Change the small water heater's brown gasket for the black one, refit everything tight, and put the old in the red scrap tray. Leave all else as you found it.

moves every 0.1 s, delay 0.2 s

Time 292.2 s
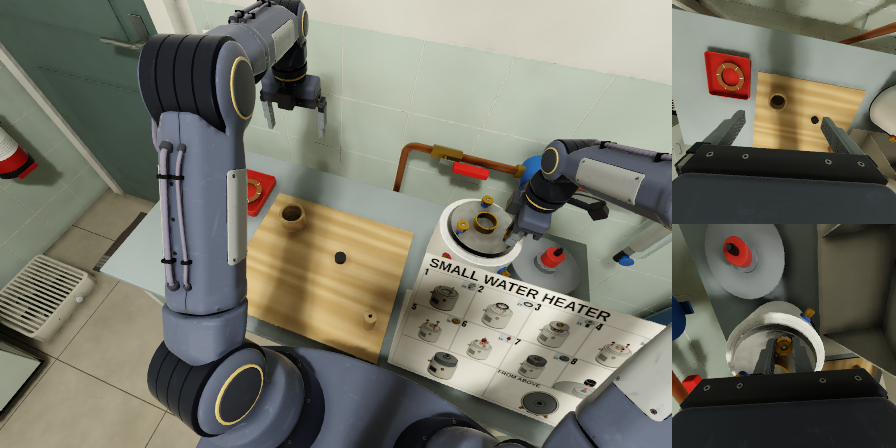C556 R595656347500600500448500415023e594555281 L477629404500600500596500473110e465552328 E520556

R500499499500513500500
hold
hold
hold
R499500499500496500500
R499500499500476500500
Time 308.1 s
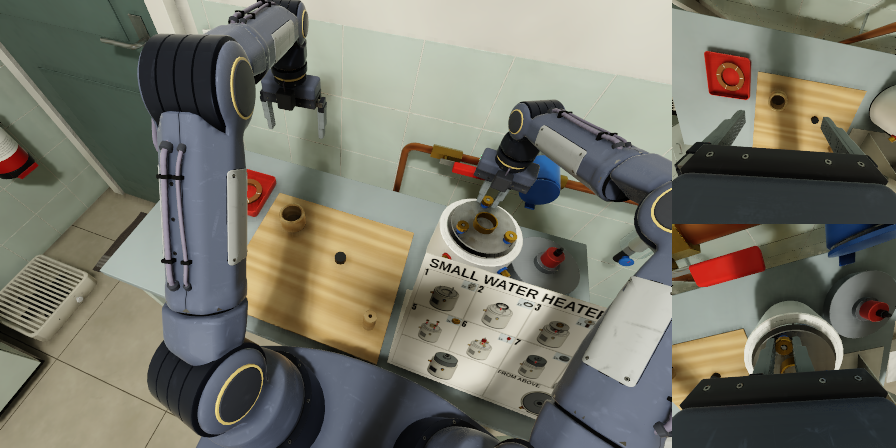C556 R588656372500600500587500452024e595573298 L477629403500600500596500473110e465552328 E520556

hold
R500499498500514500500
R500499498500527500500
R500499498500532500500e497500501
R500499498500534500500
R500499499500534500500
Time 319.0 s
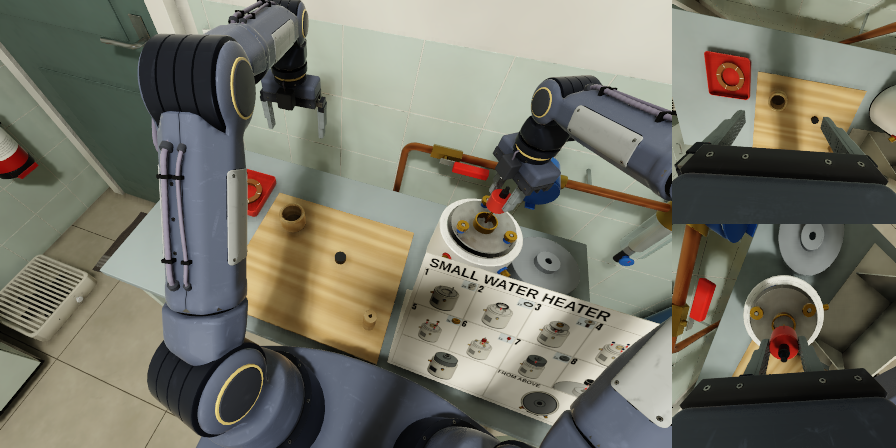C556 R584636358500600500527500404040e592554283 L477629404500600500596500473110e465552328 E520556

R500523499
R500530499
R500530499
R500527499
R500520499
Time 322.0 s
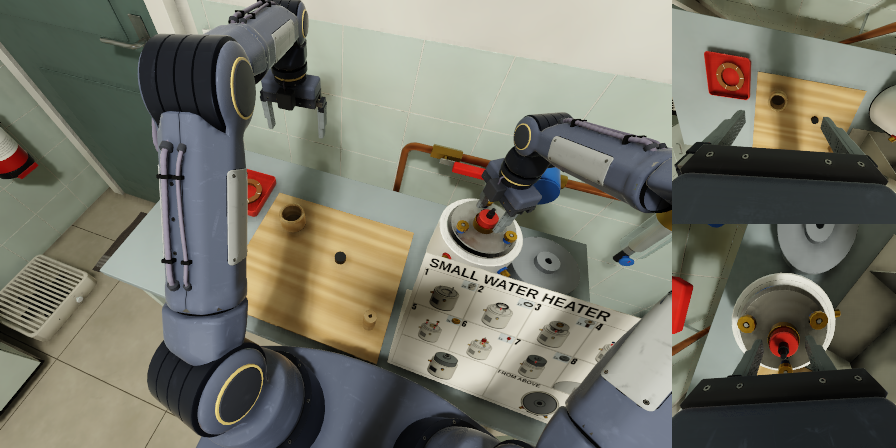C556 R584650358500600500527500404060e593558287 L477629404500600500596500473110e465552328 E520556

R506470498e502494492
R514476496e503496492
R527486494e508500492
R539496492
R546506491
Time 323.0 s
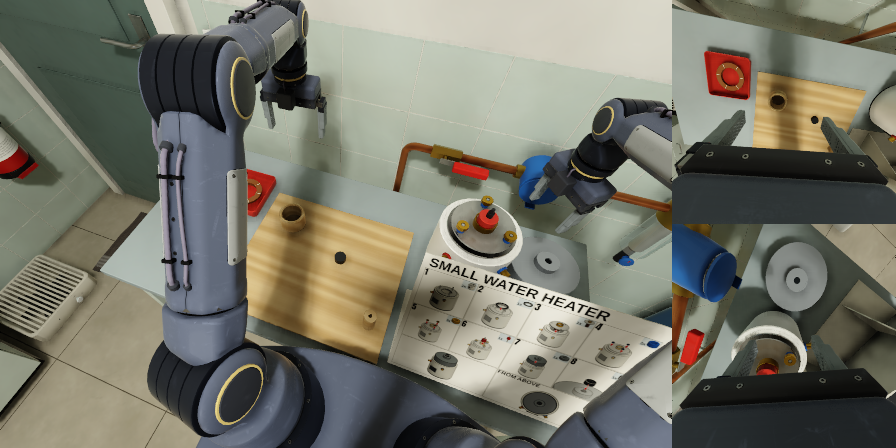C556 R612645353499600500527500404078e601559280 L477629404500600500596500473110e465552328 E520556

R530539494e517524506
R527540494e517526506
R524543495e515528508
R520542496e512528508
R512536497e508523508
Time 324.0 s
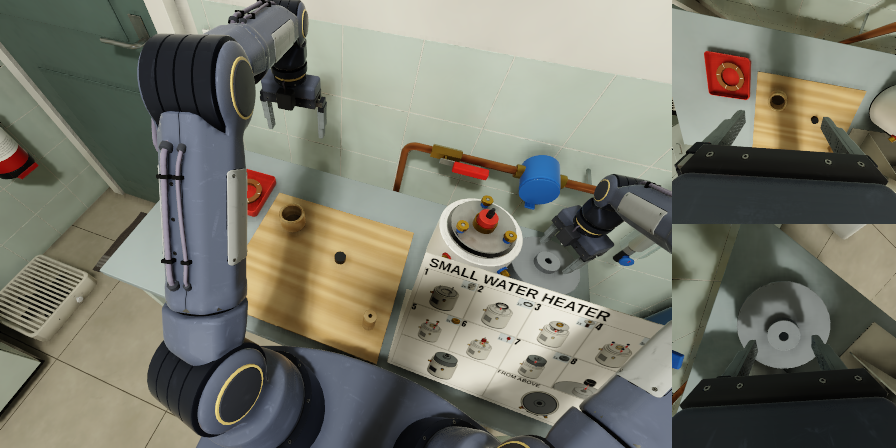C556 R633681349499600500527500404078e614581285 L477629403500600500596500473110e464552328 E520556

hold
R499499500
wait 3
R499509499
R499519499
R499523499
R499519499
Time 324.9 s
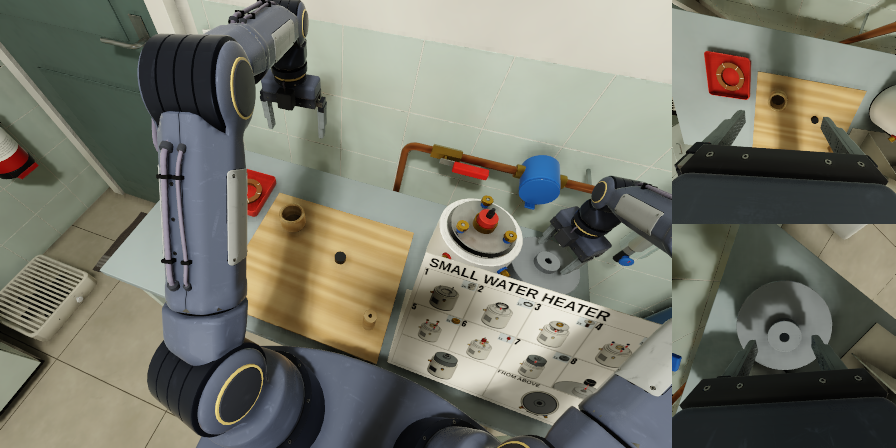C556 R633683350500600500527500404078e614581286 L477629404500600500596500473110e465552328 E520556

R499511499
R500504499
R500500499
hold
R499499499500500500464
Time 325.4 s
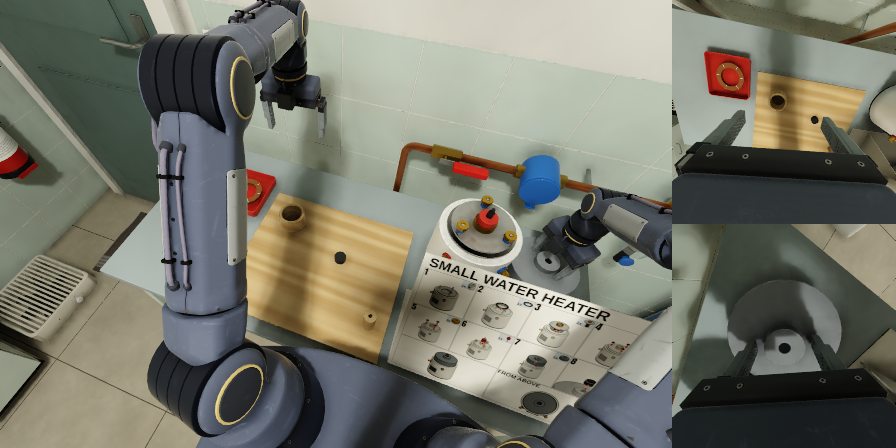C556 R633691350500600500527500404078e615586288 L477629404500600500596500473110e464552328 E520556

hold
hold
hold
hold
hold
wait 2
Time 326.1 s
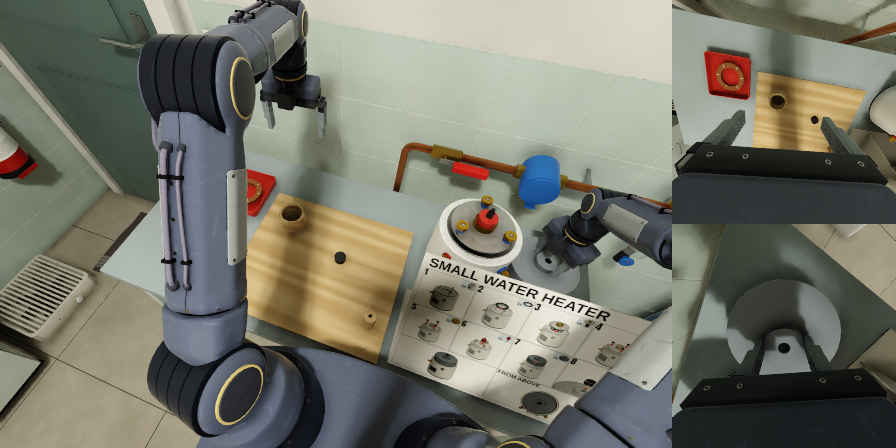C556 R633691350500600499527500404055e615586288 L477629404500600500596500473110e464552328 E520556

R500492499
R500482499
R499468499
R499457499
R499449500
R499445500
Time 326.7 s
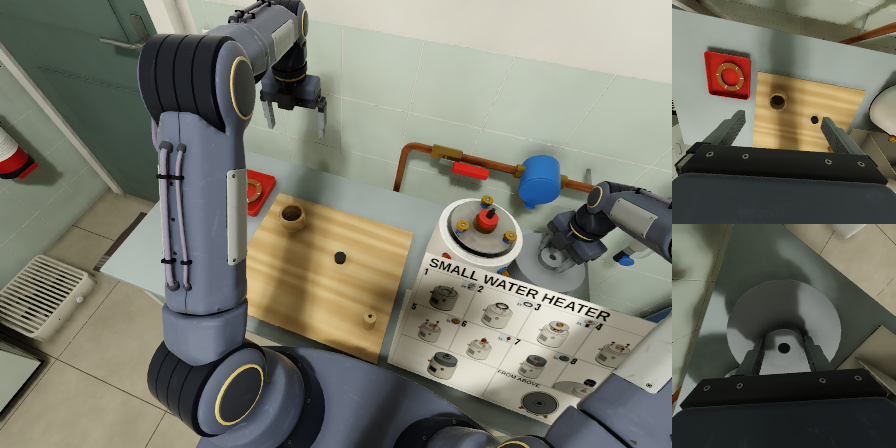C556 R633684349500600500527500404055e614582286 L477629403500600500596500473110e464552328 E520556

R499444499e494478488
R499445499e493480489
R496444500e491480491
R488445501e489481493
R480449502
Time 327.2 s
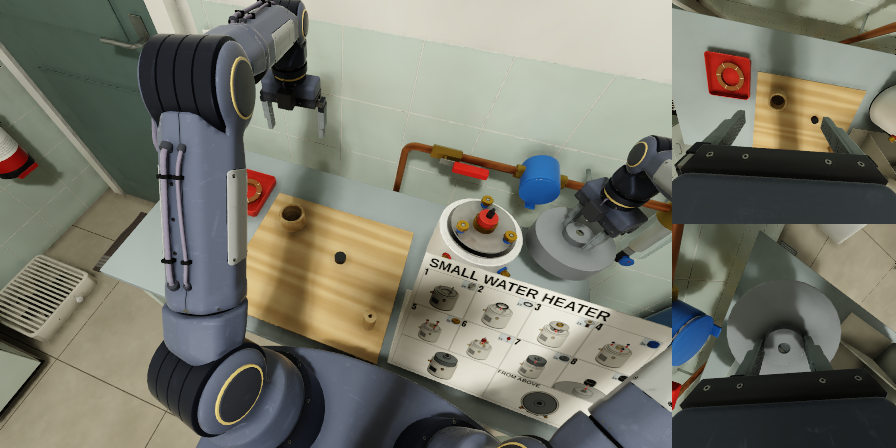C556 R633655350500600500527500404055e610568280 L477629404500600500596500473110e464552328 E520556

R471453503
R463460505
R457465505
R454471506
R451475507
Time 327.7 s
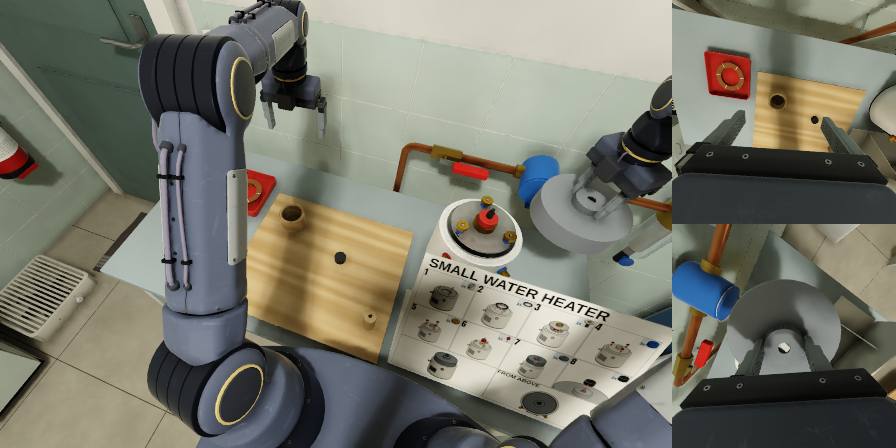C556 R618627352500600500527500404055e600555276 L477629404500600500596500473110e465552328 E520556

R449484508
R449492509
R456504508e489501510
R465513506e494504510
R480520503
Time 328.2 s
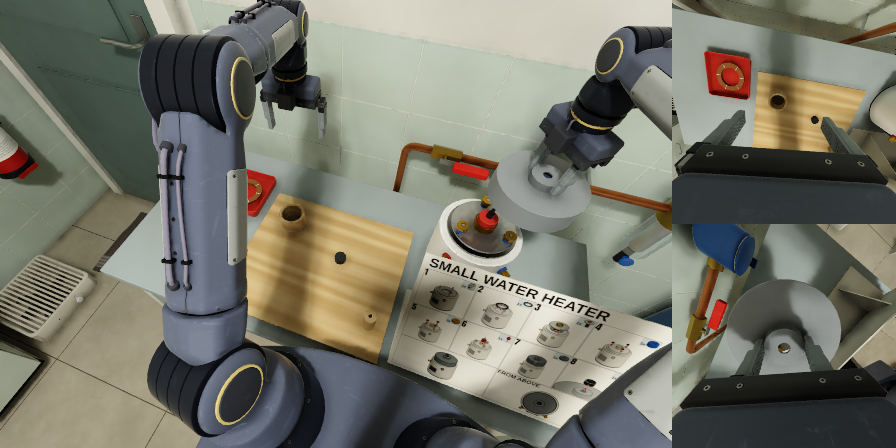C556 R594618356500600500527500404055e592551278 L477629404500600500596500473110e465552328 E520556

R492521500
R499513499
R500505498
hold
hold
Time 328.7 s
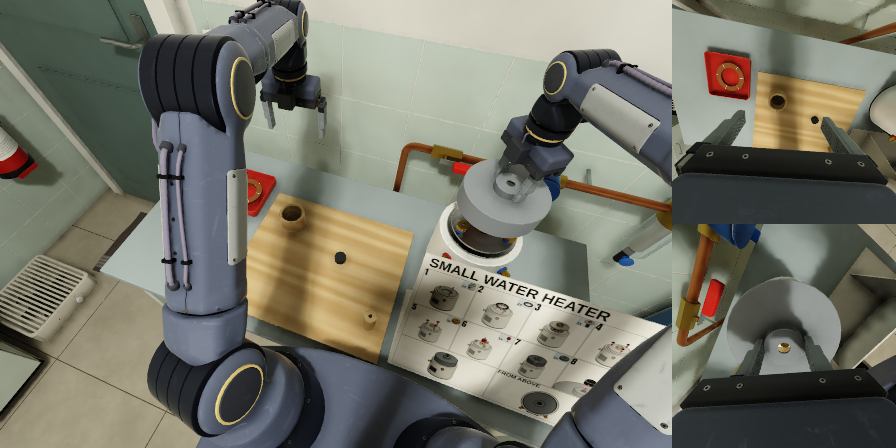C556 R584627358500600500527500404055e591553281 L477629404500600500596500473110e465552328 E520556

hold
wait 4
R500509499
R500520498
R500527498
R500528499
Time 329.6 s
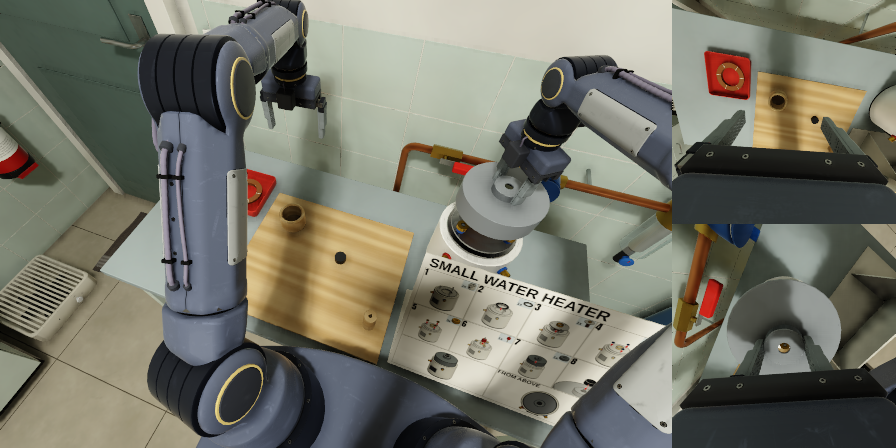C556 R584630358500600499527500404055e591553282 L477629404500600500596500473110e465552328 E520556

R500529499
R500528499
R500521499
R499515499
R500510499
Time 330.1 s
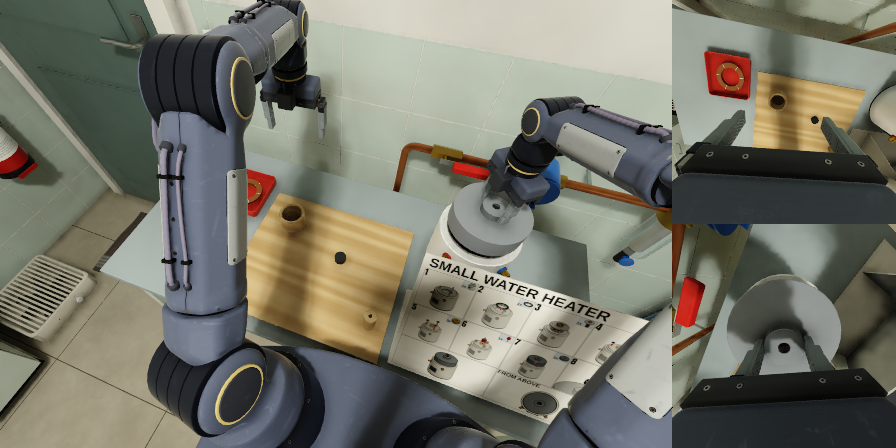C556 R584647358500600499527500404055e593558286 L477629404500600500596500473110e465552328 E520556

R500508498
hold
R500501499
R500500499
hold
R500501499500500500523
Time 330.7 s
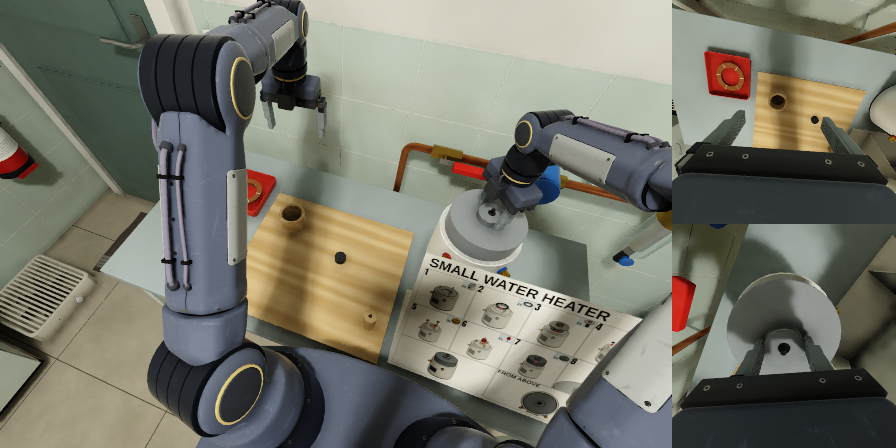C556 R584651358500600500527500404055e593559287 L477629404500600500596500473110e465552328 E520556

hold
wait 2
R500500499
hold
R500497499
R500492499e502500498
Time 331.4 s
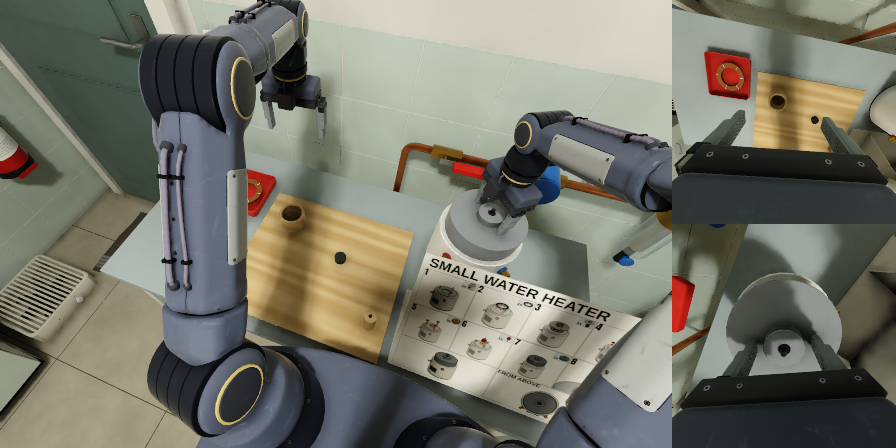C556 R584651358500600499527500404078e593559287 L477629404500600500596500473110e465552328 E520556

R499486499e501498497
R500480499e499495495
R498476499500500499472e497494495
R492476499500498499500
R482481499500495500500
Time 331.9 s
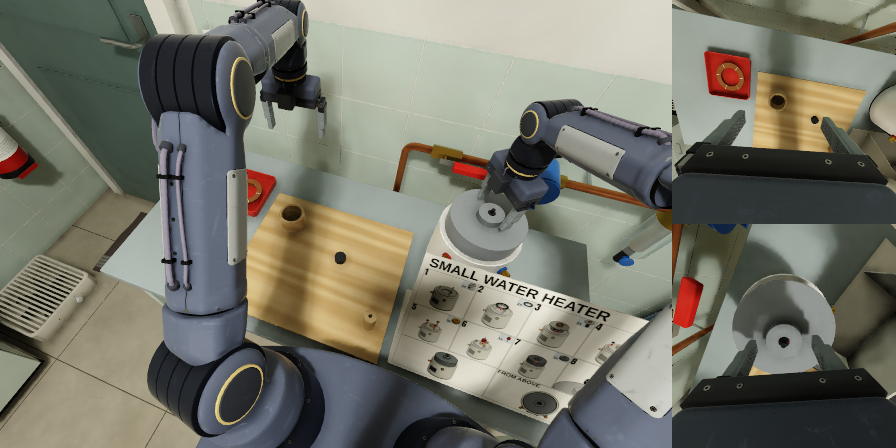C556 R584645358500600500527500404078e593558286 L477629404500600500596500473110e465552328 E520556

R467490500500492500500
R454499499500490500500
R447507499500489500500
R448511499500489500500
R448515499500489501500
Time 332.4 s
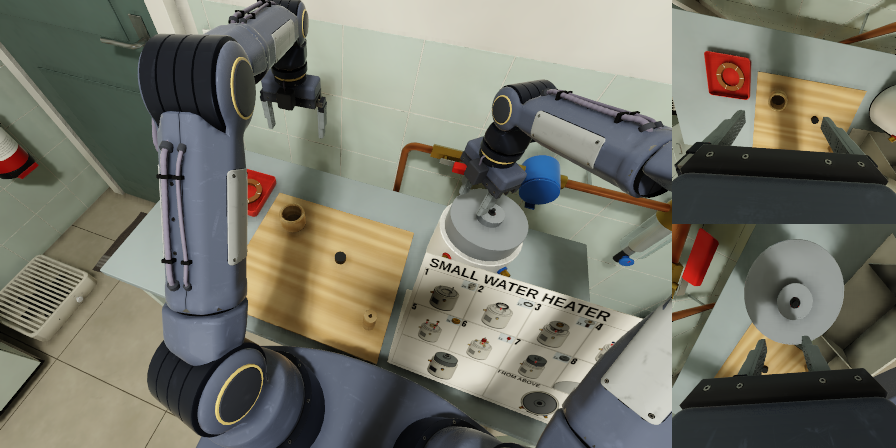C556 R565639358500600500542499409050e586554287 L477629404500600500596500473110e465552328 E520556

R450518500500489501500e483510519
R452522499501489500500e482513521
R454526499501489500500
R455530499500489500500
R458532500500489500500
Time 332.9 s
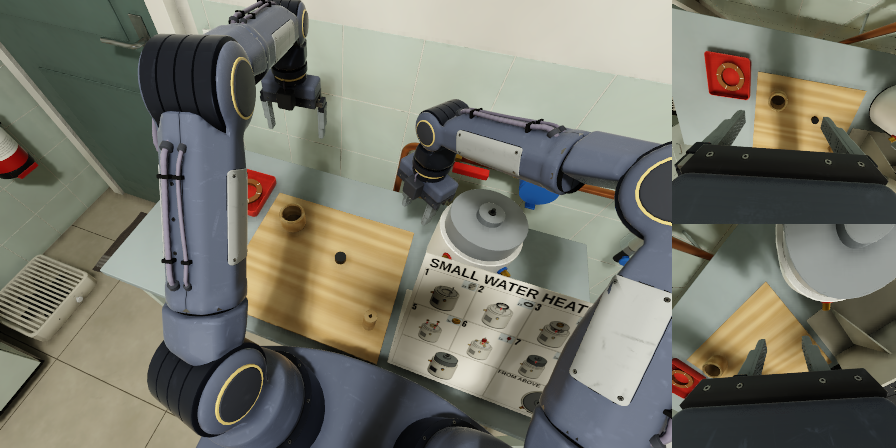C556 R540649358500600500558500419050e577558295 L477629404500600500596500473110e465552328 E520556

R460534499500489501500
R459536499501489501500
R461537499501489500500
R463538499500489500500
R466540499500489500500e476533518
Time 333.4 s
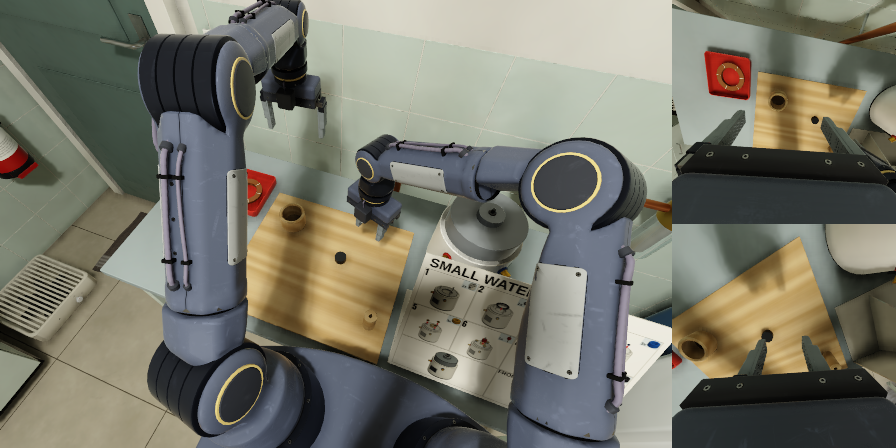C556 R515670359500600500575499434050e560571309 L477629404500600500596500473110e465552328 E520556

R471541499501489501500
R483535499501493501500
R494527499501496500500
R499515499
hold
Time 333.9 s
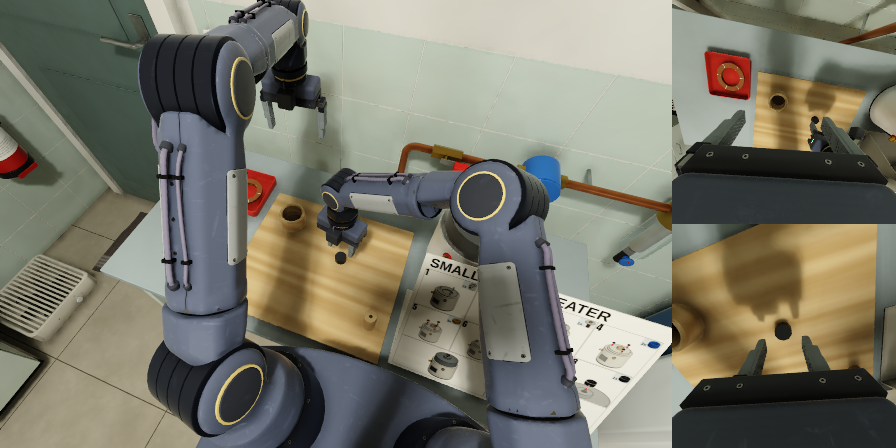C556 R503691359501600500585499447050e550586316 L477629403500600500596500473110e465552328 E520556

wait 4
R501499499
hold
hold
R501509499
R501519500
R501522500
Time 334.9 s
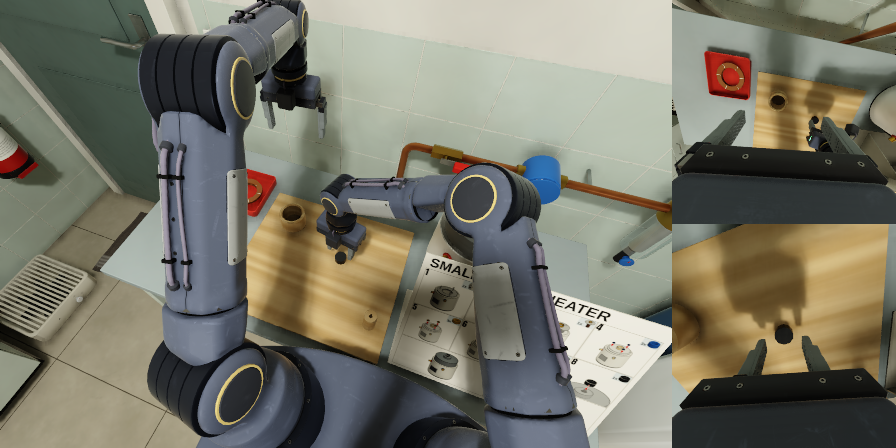C556 R503692359500600500585500447050e550586316 L477629404500600500596500473110e465552328 E520556

R501518499
R501511498
R501504499
R500500499
hold
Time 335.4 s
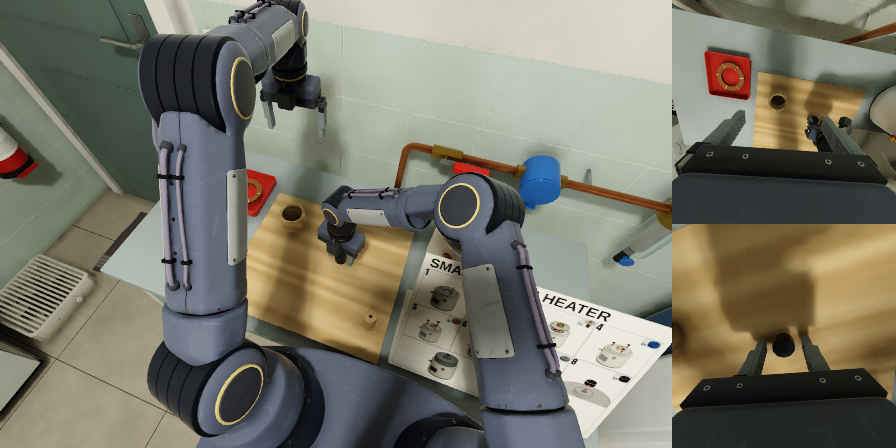C556 R503701359501600500585500447050e548593318 L477629403500600500596500473110e465552328 E520556

R500499499500500500468
R501499499
hold
hold
hold
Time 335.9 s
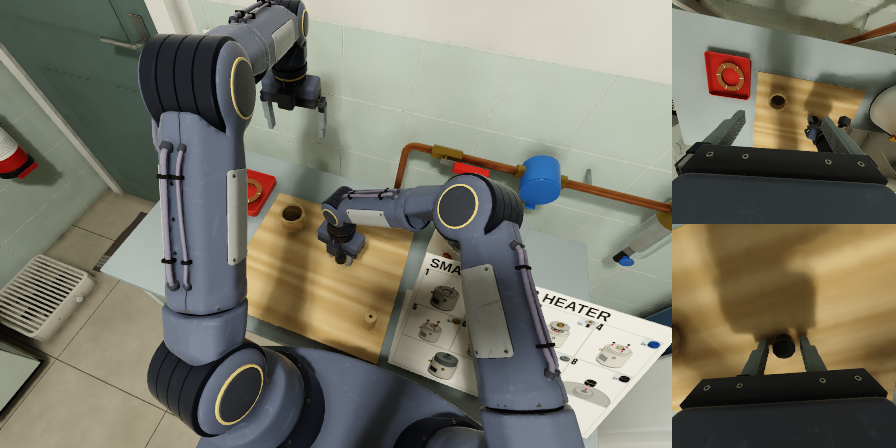C556 R503702359501600500585500447031e548593318 L477629404500600500596500473110e465552328 E520556

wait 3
R500495499
R501489499
R507476499
R514464499e520478494
R523456499e527473491
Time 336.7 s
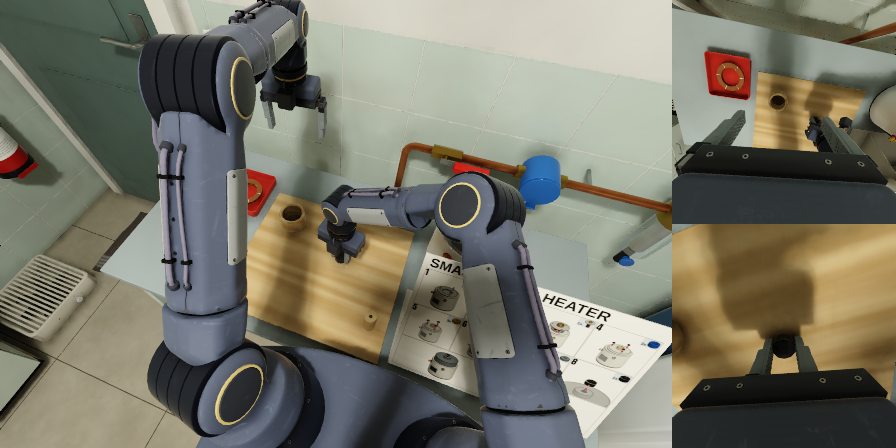C556 R503699359500600500585500447030e548591318 L477629403500600500596500473110e465552328 E520556

R528454498
R531454498
R533454498
R534456498
R534457498
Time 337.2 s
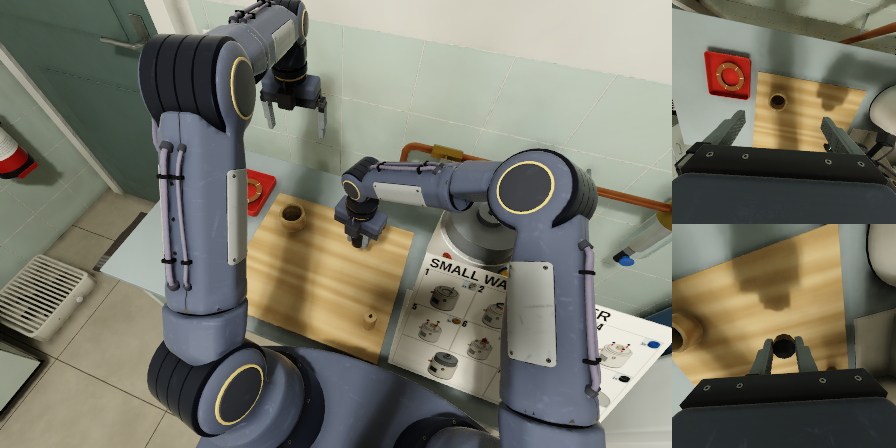C556 R517674359500600501585500447030e564572309 L477629404500600500596500473110e465552328 E520556

R535457499
R536458499
R539459499e526486480
R540462498
R543465498
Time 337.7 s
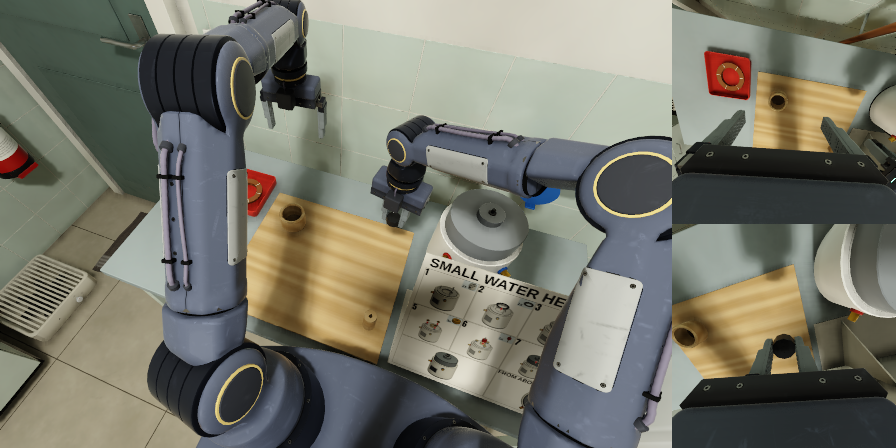C556 R534653359500600500585500447030e575562300 L477629404500600500596500473110e465552328 E520556

R544469498
R548474499
R552478499
R551483498
R551486498
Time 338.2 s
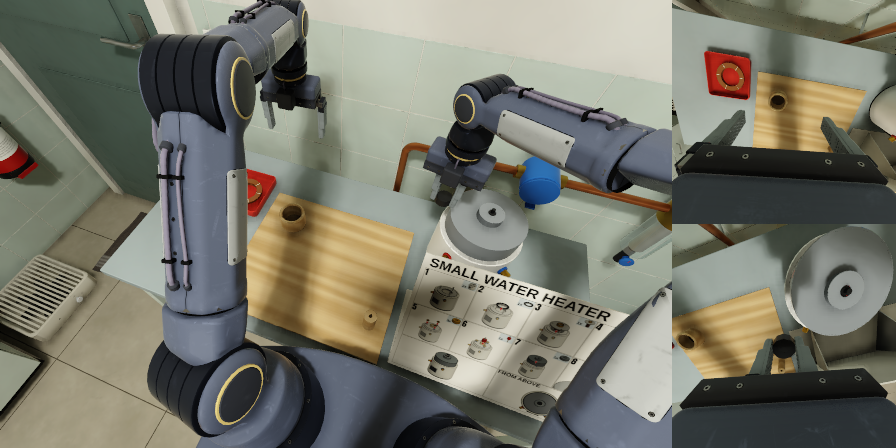C556 R558635359500600500585500447030e587556288 L477629404500600500596500473110e465552328 E520556

R544494499
R536503499e515508498
R520513499
R508518499
R501512499500500500500
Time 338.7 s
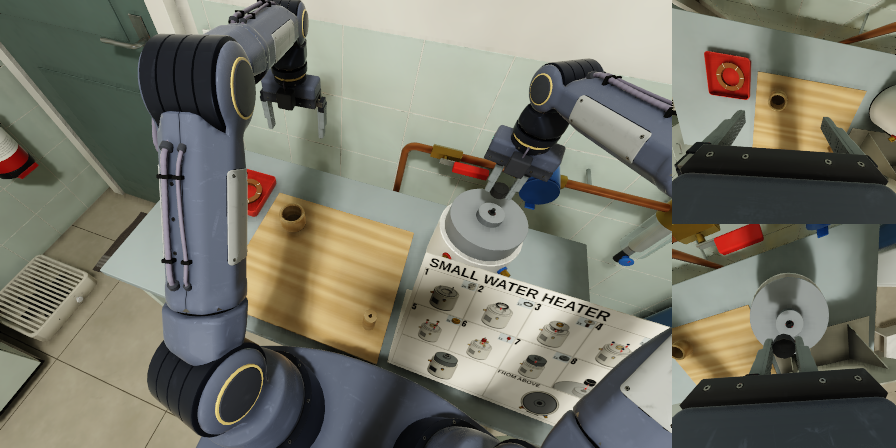C556 R584632358500600500585500447030e596557282 L477629404500600500596500473110e465552328 E520556

hold
R499500499
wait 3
R499499498
hold
R499499499
